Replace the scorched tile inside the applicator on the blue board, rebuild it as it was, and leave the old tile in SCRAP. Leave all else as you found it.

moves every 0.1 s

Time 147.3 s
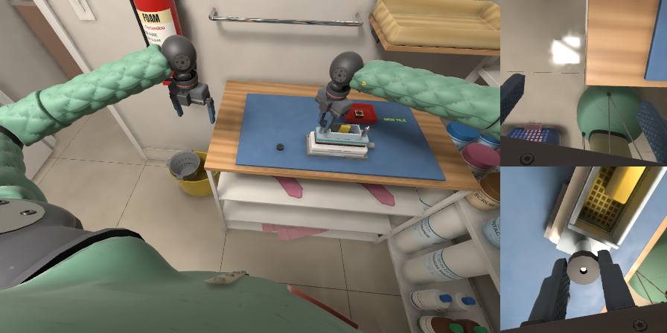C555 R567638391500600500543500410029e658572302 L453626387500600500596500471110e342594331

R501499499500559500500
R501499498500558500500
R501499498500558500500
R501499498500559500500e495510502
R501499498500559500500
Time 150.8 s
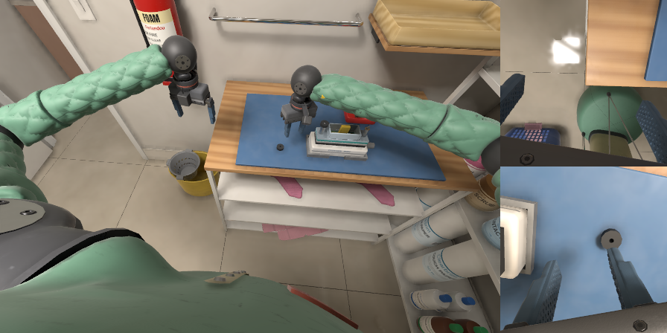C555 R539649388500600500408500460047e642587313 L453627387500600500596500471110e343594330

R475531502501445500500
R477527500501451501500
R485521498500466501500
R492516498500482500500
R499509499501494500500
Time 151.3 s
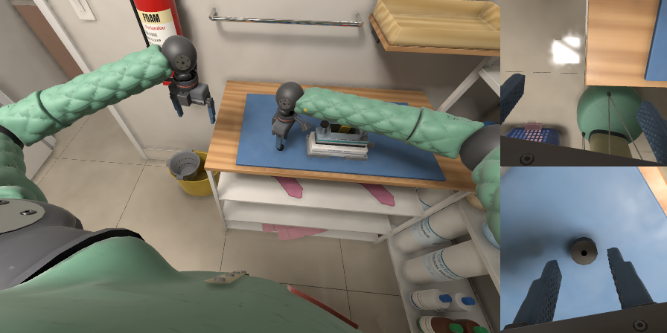C555 R530661389500600500449500414047e634589318 L453627387500600500596500471110e343594330

R500503499
R501499499
hold
hold
R500503499500501500500
R500510499
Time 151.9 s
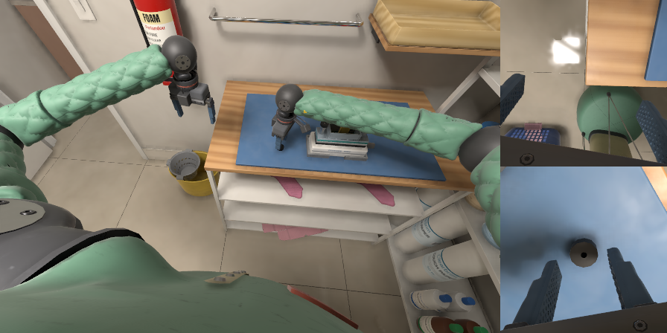C555 R530663389500600500449500414047e634590318 L453627387500600500596500471110e343594331

R501516499
R501516499
R500512498
R500505498500500501475
hold
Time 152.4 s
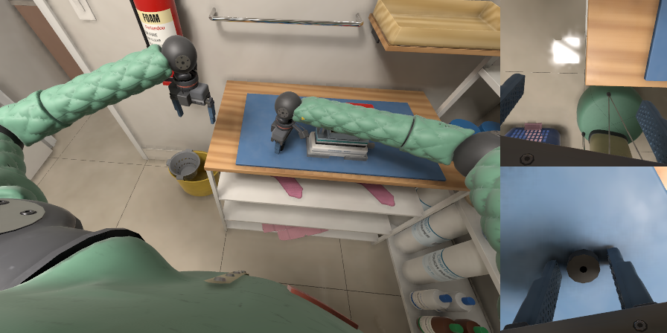C555 R530669389500600500449500414040e633594317 L453627387500600500596500471110e343594330

R501499499500500500500
hold
hold
R501495499
R502489499500498500500
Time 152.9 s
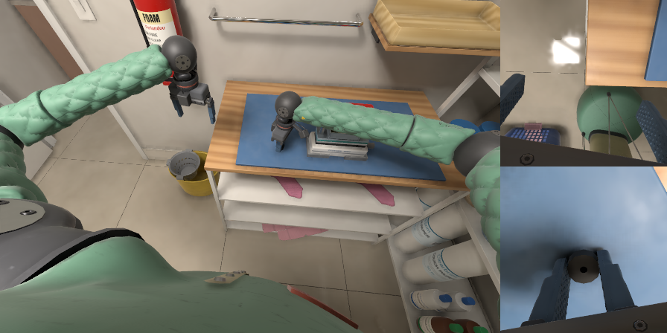C555 R530668389500600500449500414028e633593317 L453627387500600500596500471110e343594331

R507481498500492500490
R514474497500483500500e509480501
R521466497500474500500
R527457496500465500500
R530453494500461500500
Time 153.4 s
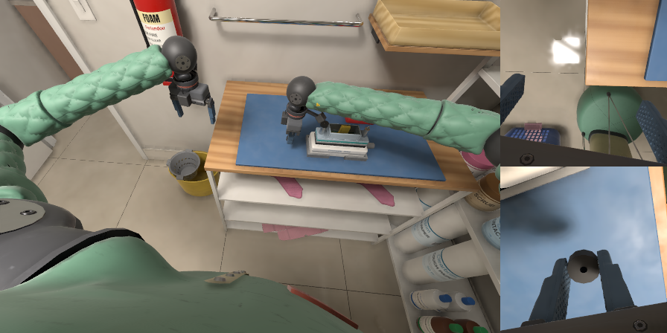C555 R539653387500600500489500401028e641582316 L453627387500600500596500471110e343594330

R530452493500460500500
R531453492499459500500
R532455491499460500500
R538460490500459500500
R545468491500459500500
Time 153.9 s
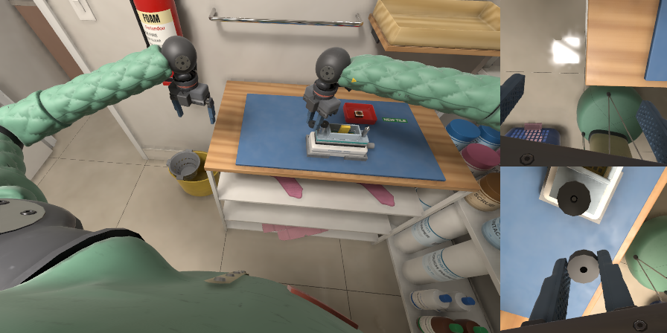C555 R556631384500600501556500417028e655566307 L453627387500600500596500471110e342594330

R551479494499459500500
R554486498500459500500
R555493500500459500500
R555495503500460500500
R556495504500459500500e517493477
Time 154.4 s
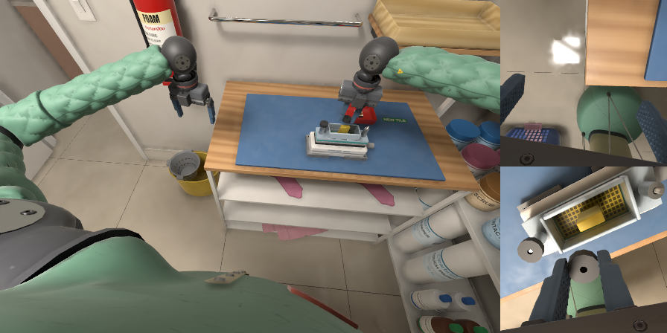C555 R584626384500600500597500476028e668560292 L453627387500600500596500471110e342594331

R554495505500460500500e515492479
R550495504500463500500
R544496504500468500500
R531498503501477500500
R518502501501487499500
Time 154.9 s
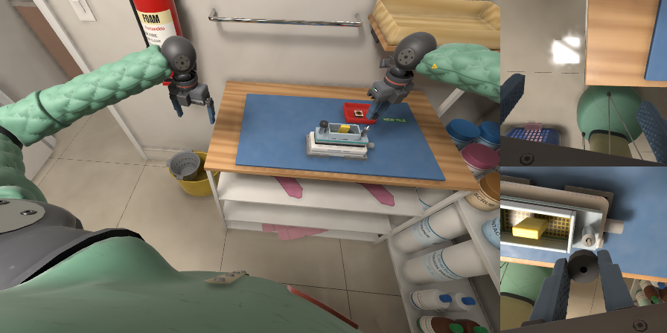C555 R605625387499600500596501529028e674557281 L453627387500600500596500471110e341594331

R507503499500494499500
R502501499
hold
hold
R501500499
R501507499
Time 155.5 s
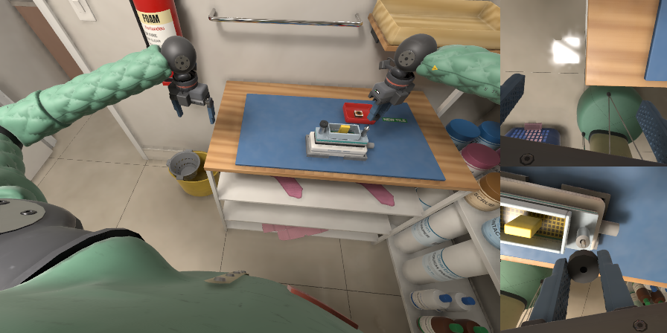C555 R606626387500600500595500532028e675557281 L453627387500600500596500471110e342594330

R501514499
R500519499
R500519499
R500515499
R501510499
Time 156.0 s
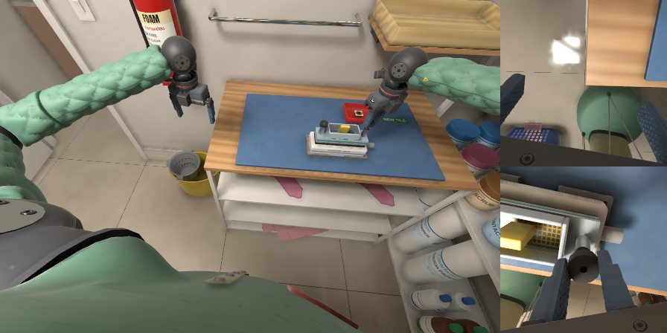C555 R606635387500600500595500532028e674561281 L453627387500600500596500471110e342594330

R500508499
R501508498
R500505498
R501501499
hold
hold
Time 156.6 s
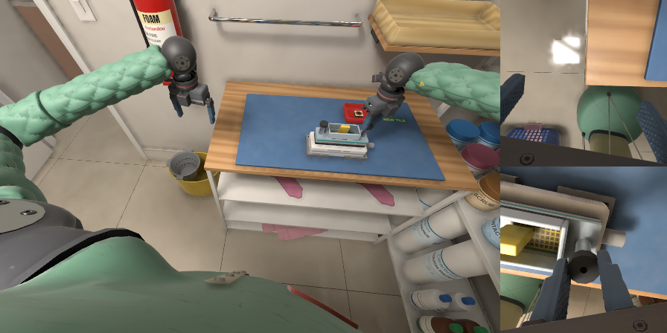C555 R606637387500600500595500532027e674562282 L453627387500600500596500471110e342594331

R501501499501522500500e497501505
R501501499501545500500
R501501499500556500500
R501501499500558500500
R501501499500558500500
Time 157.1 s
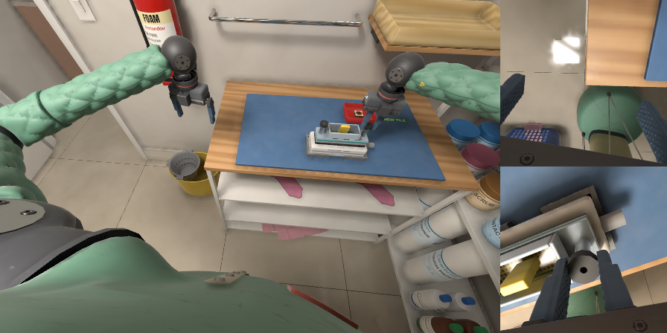C555 R606637387500600500594500465027e674563282 L453627387500600500596500471110e342594331

R501501499500559500500
R501501499500558500500e497505504
R500501499500557500500
R500501499500559500500
R500501499500558500500
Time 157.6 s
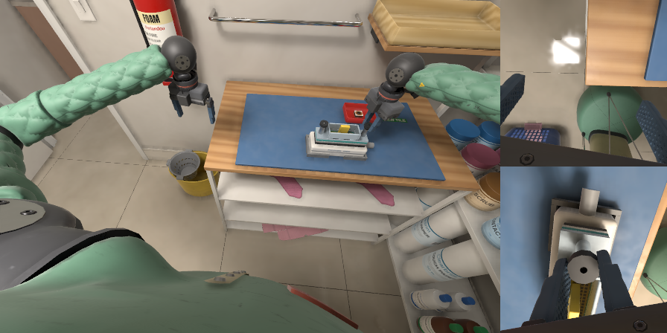C555 R606637387500600500519500402027e674565281 L453627387500600500596500471110e342594331

R500501499500559500500
R500501499500558500500e496507505
R500501499500559500500
R500501499500558500500
R501501499500558500500
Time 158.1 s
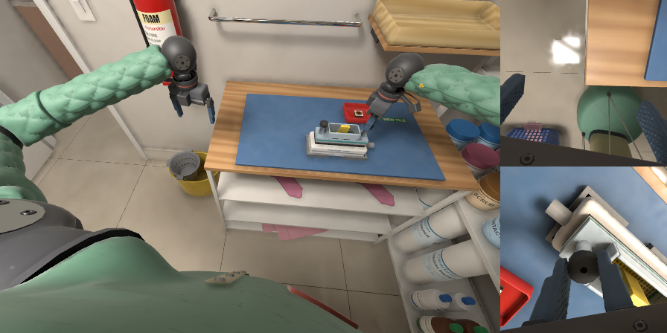C555 R606637387500600500426500433027e674568281 L453627387500600500596500471110e342594331

R501501499500558500500e496506505
R501501499500558500500
R501501500500559500500
R501501500500558500500
R501501500500557500500
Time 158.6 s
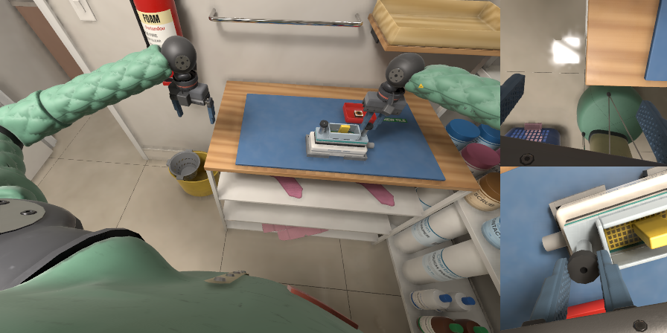C555 R606637387500600500404500528027e674571280 L453627387500600500596500471110e342594331

R501501500500558500500e496508504
R501501499500558500500
R501501499500559500500
R501501499500559500500
R501501499499559500500e496508504
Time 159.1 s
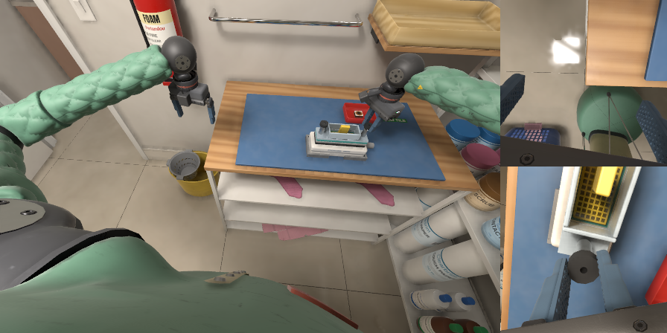C555 R606638387500600501474499597027e673575279 L453627387500600500596500471110e342594331

R501501499499557500500
R501501499500544500500
R501501499500522500500
hold
hold
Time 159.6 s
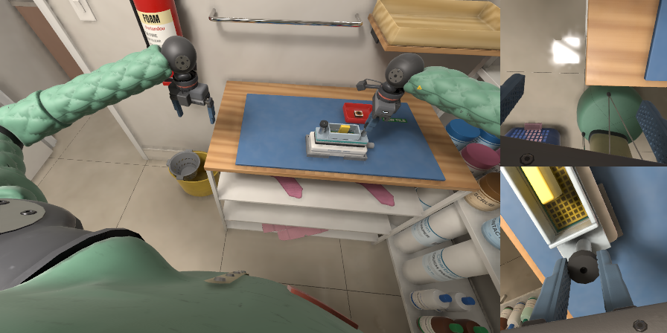C555 R606638387500600500532500595027e673577279 L453627387500600500596500471110e342594331

R501501499500500500513
hold
hold
hold
hold
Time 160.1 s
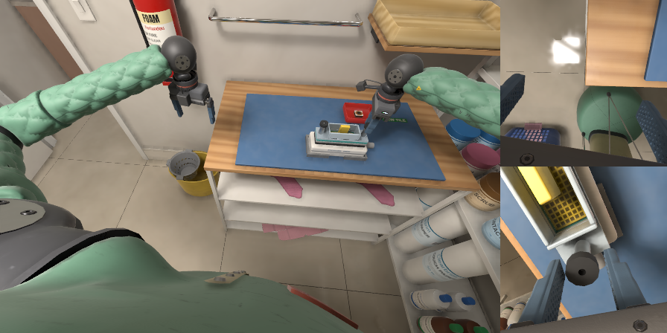C555 R606638387500600500532500595040e673577279 L453627387500600500596500471110e342594330

R500498498500486500500
R500498499500464500500
R501499499500449500500
R501499499500443500500e498493506
R501499499500442501500
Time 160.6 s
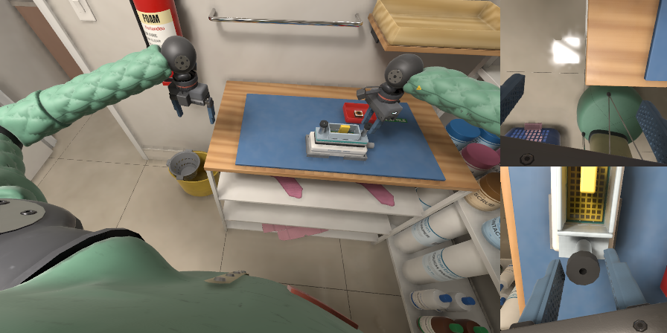C555 R606638387500600500471500596040e673575279 L453627387500600500596500471110e342594331

R500498499500442501500
R500498498500442500500
R500498498501442500500
R501499499501442500500e498494506
R501500499500443500500
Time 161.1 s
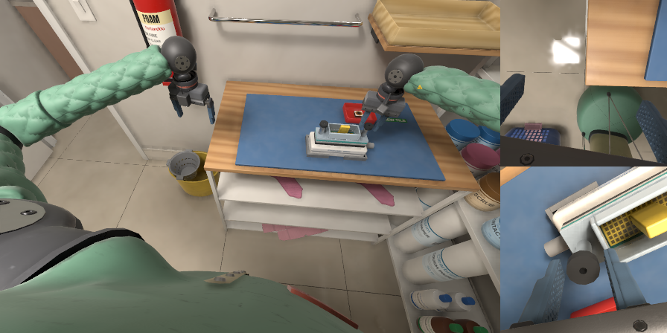C555 R606638387500600500403500526040e673571280 L453627387500600500596500471110e342594330

R501498499500443500500
R500499498500442501500
R501499498500442501500
R501499499500442500500e498495505
R500498499501443500500
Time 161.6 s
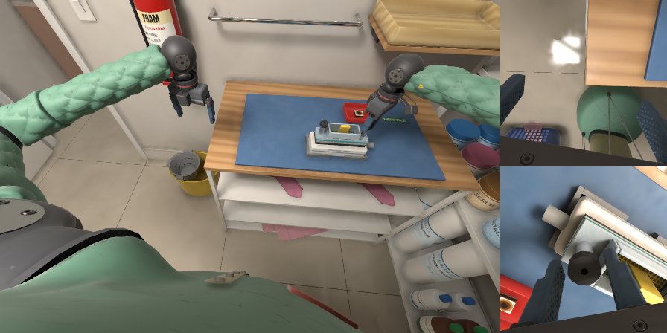C555 R606638387500600500428500431040e674568280 L453626387500600500596500471110e342593331

R500498499501443500500
R500499498500443500500
R501499499500443500500e497497506
R501499499500442500500
R501498499500442500500
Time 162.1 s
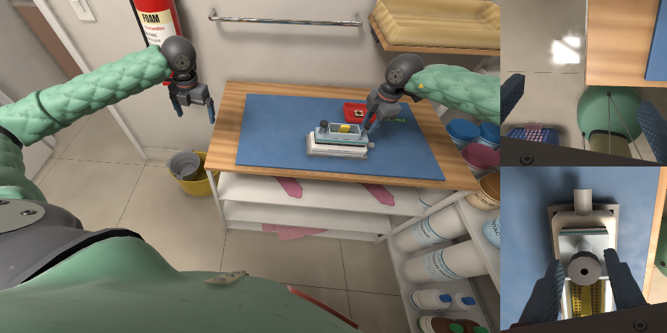C555 R606638387500600500520500402040e674566281 L453627387500600500596500471110e342593331

R500498499500442500500
R500498499500443501500e497496506
R501499498500441500500
R501499498500442500500
R500499498500446500500
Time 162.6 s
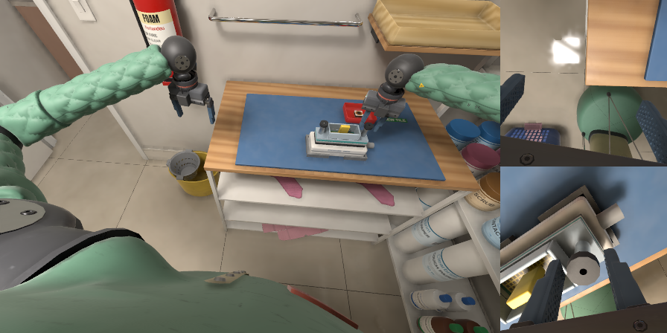C555 R606638387500600500590500457040e674563281 L453627387500600500596500471110e342594330

R500498499500456500500
R501499499500467500500
R501499499500479500500
R501499499500489500481e496499507
hold
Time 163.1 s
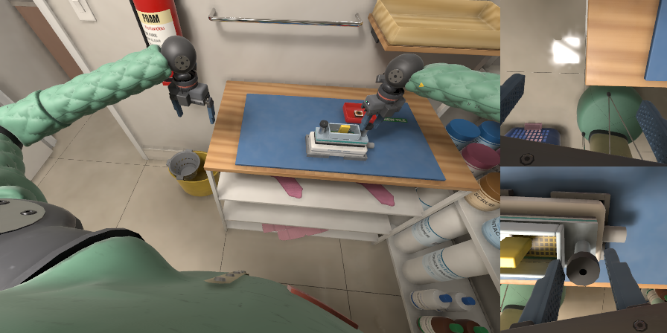C555 R606638387500600500598500518040e674562282 L453627387500600500596500471110e342593330

hold
R500499498
hold
hold
R501499498500510500500
R501499498500531500490
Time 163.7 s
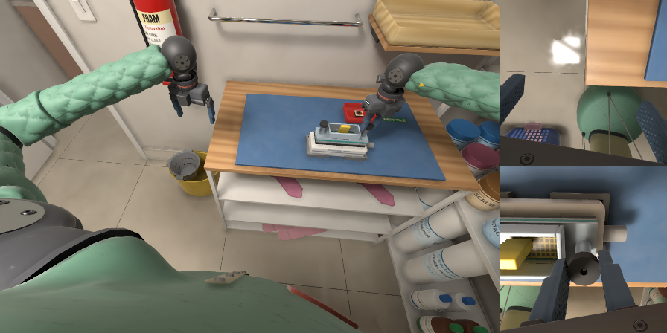C555 R606638387500600500600500509029e674562282 L453627387500600500596500471110e342593330

R501499498500549500500
R501499498500556500500
R500499498500557500500e497505504
R500499499500558500500
R500499499500557500500
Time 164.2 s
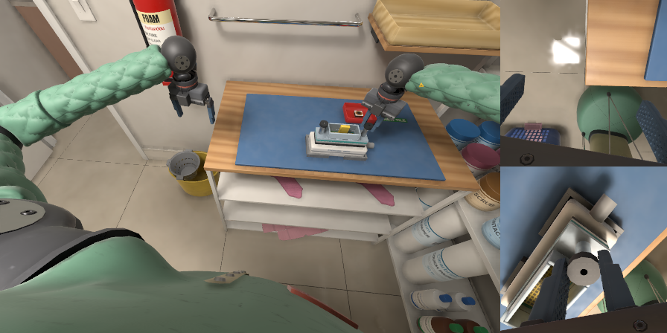C555 R606638387500600500562500422029e674564281 L453627387500600500596500471110e342593330

R500499499500557500500
R500499499500558500500e496507505
R500499499500558500500
R500499499500558500500
R500499499500557500500
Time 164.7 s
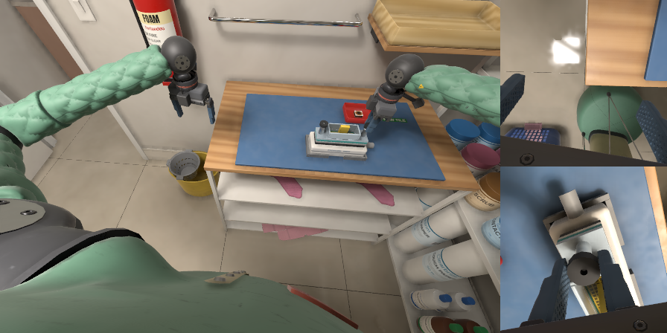C555 R606638387500600500466500406029e674567280 L453627387500600500596500471110e342594331

R500499499500557500500e496504506
R500499500499558500500
R500499500499558500500
R500499500500557500500
R500499499500558500500
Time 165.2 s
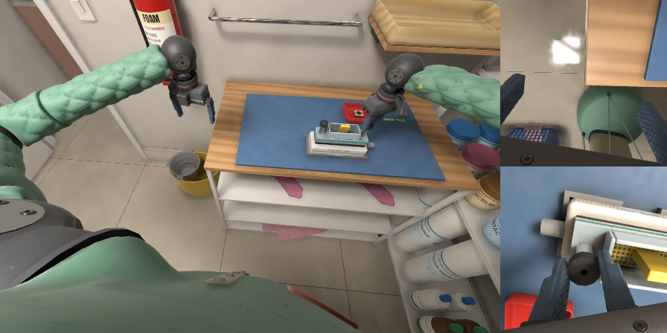C555 R606638387500600500402500479029e674569280 L453627387500600500596500471110e342594331

R500499500500558500500
R500499500500558500500e496508504
R501499500500558500500
R501499500500558500500
R501499500500558500500e496508504
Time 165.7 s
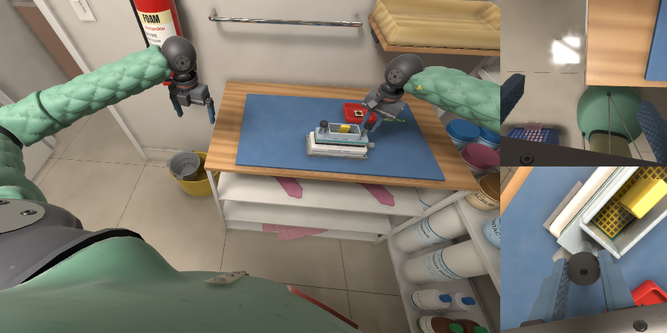C555 R606638387500600500431500572029e673573280 L453627387500600500596500471110e342594331

R501499500500557500500
R501499500500558500500
R501499500500558500500
R501499499500558500500e496508504
R501499499500555500500
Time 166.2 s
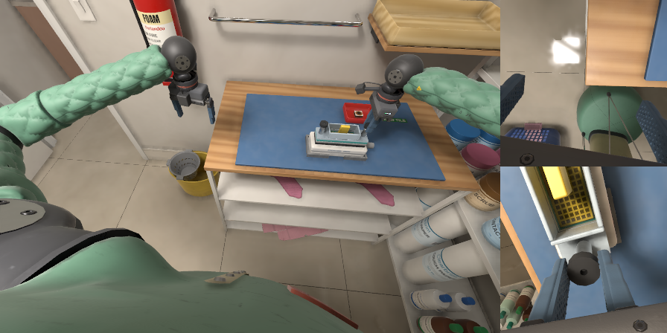C555 R606638387500600500525500597029e673576279 L453627387500600500596500471110e342594331

R502499499500535500500
R501499499500514500500
hold
hold
R501499499500500500511
hold
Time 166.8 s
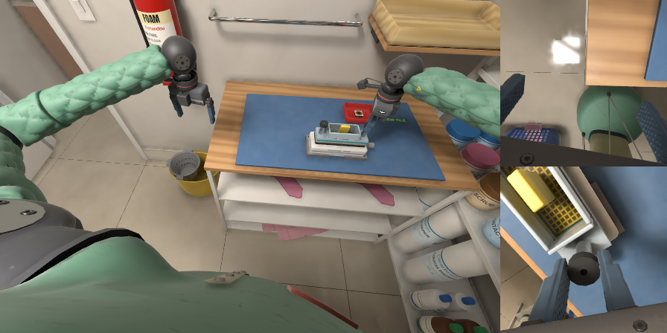C555 R606638387500600501545500589029e673577279 L453627387500600500596500471110e342594331

hold
hold
R501499498500496500500
R501498498500477500500
R500498499500457500500
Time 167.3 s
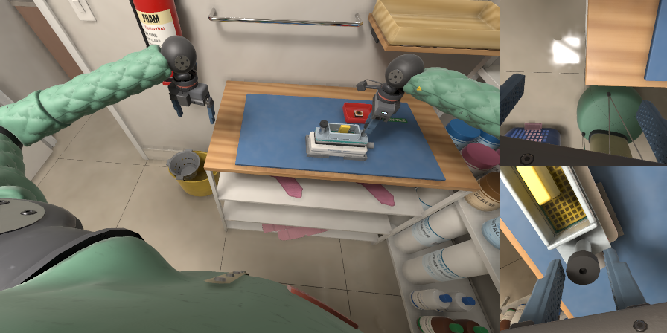C555 R606638387500600500526500597040e673577279 L453627387500600500596500471110e342593331

R500498499500445500500e497493508
R500499499500443500500
R501498499500443500500
R501499498500442500500
R501498499501442500500
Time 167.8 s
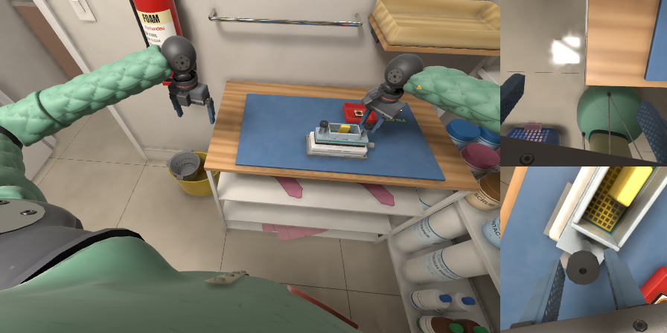C555 R606638387500600500432500573040e673574280 L453627387500600500596500471110e342594330

R501499499501443501500e498493506
R500499498500444501500
R500499498500443500500
R500499499501442500500
R501499499501442500500
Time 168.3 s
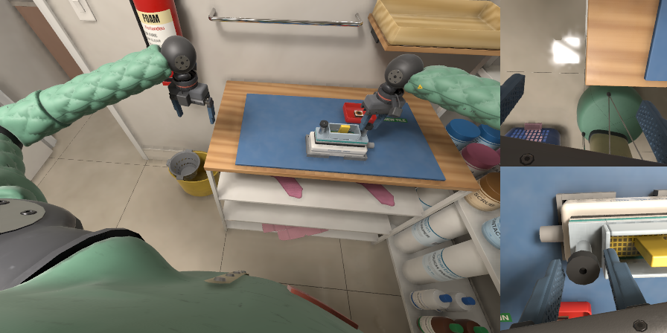C555 R606638387500600500402500481040e674570280 L453627387500600500596500471110e342593331

R501498499500443500500
R501498499500443500500e497494507
R500499499500443500500
R501499498500441500500
R500499498500442500500
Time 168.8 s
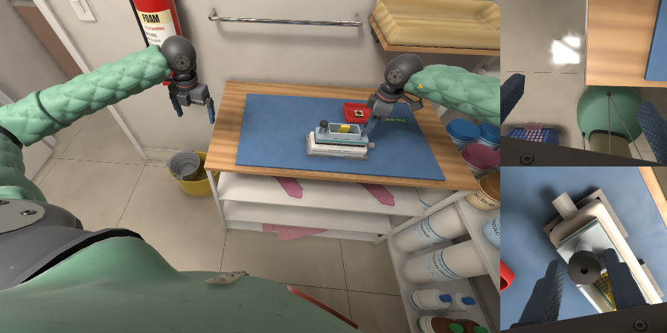C555 R606638387500600500465500406040e674567281 L453627387500600500596500471110e342593330

R501498498500442501500
R500499499500443501500e497496506
R501499499500442500500
R500498499501443500500
R500498498500442500500
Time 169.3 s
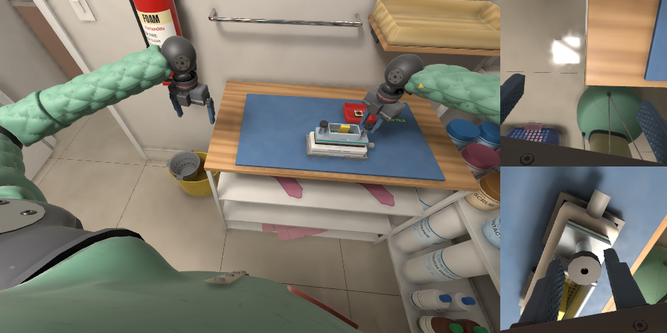C555 R606638387500600500561500420040e674565281 L453627387500600500596500471110e342594330

R501499498500443500500
R501499499500443500500e497497506
R501499499500450500500
R500498499500460500500
R500499499500471500500
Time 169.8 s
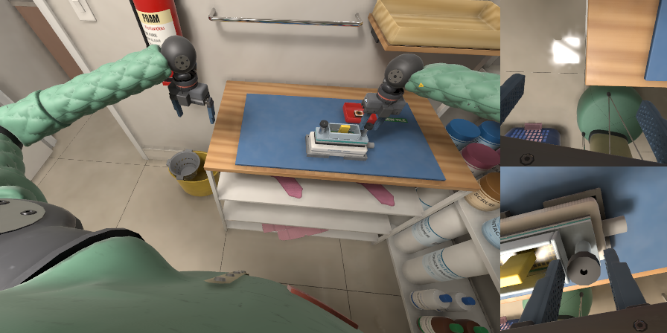C555 R606638387500600500600500495040e674563281 L453627387500600500596500471110e342593330

R501499499500483501481
R501499499500492501500
R501498498500497500500
hold
R501498498500502500500
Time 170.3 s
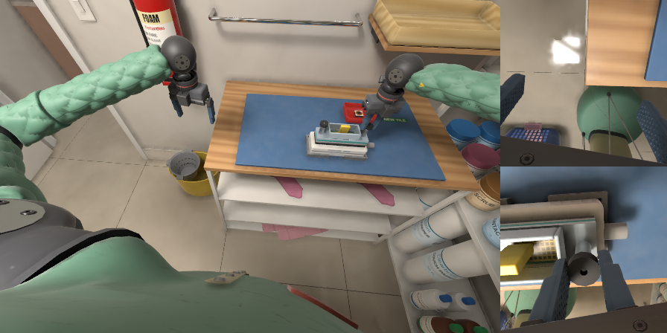C555 R606638387500600500600500506029e674563281 L453627387500600500596500471110e342593330

R501498498500519500500
R501499498500540500500e496503506
R500499498500553500490
R500498499500558500500
R500498499500559499500
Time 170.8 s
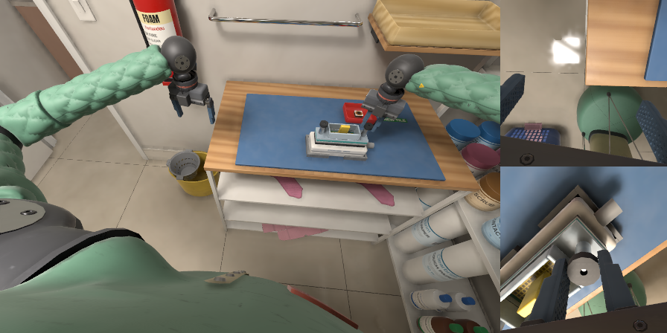C555 R606638387499600500576501435028e674564281 L453627387500600500596500471110e341593330

R500498499500558499500
R500499499500558500500e496507505
R500499499500558500500
R500499499500557500500
R500499499499557500500e497506504
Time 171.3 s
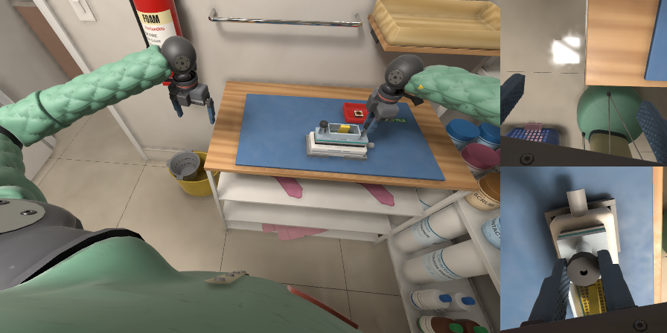C555 R606639387500600500485500401028e674567281 L453627387500600500596500471110e342594331

R500499499499557500500
R500499499500558500500
R500499499500557500500
R500499500500558500500
R500499500500558500500e496506505
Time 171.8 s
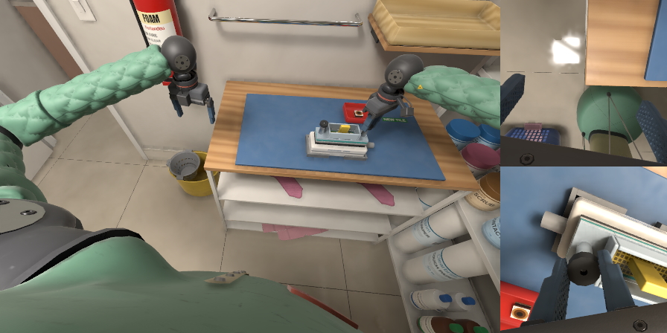C555 R606638387500600500408500462028e674569280 L453627387500600500596500471110e342594331

R500499500500558500500
R500499500500557500500
R500499500500558500500
R501499500500559500500e497507503
R501499500500558500500
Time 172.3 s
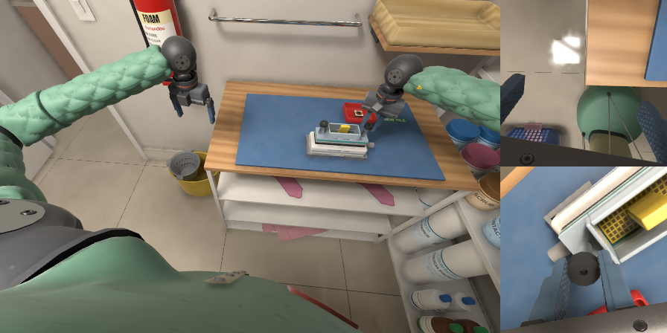C555 R606638387500600500419500559028e673572280 L453627387500600500596500471110e342594331

R501499500500558500500
R501499500500557500500
R501499499501557500500
R501499499500557500500e496507504
R501499499500557500500
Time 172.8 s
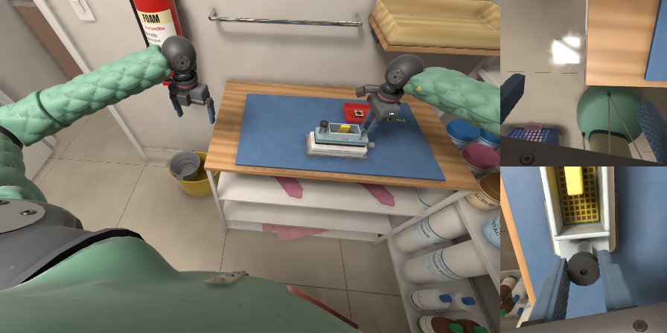C555 R606639387499600500506500600028e673576279 L453627387500600500596500471110e342594331

R501499499500557500500
R501499499500548500500
R501499499500527500500
hold
hold
